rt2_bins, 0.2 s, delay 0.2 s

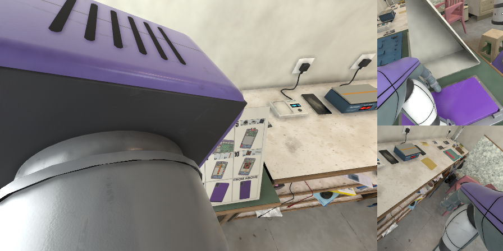R 355 -11 1254, 0 0 -100, 100 0 0, 96, tips 15 -12 123, 21 106 124, 4 106 125, -13 107 122. L -132 360 893, -8 -34 -94, -98 21 0, 37, tips 16 -10 124, 15 -81 125, 6 -44 67, -10 -41 60. Base. Head 70 50. Camera 75 72 1386, 22 61 -76, 94 -34 0

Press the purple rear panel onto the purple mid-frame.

0 128 128 128 128 128 128 0 128 128 128 128 128 128 128 128 128 128 128 128 128 128 128 128 128 128 143 128 128 128 128 127 128 128 128 128 128 128 128 128 128 128 128 128
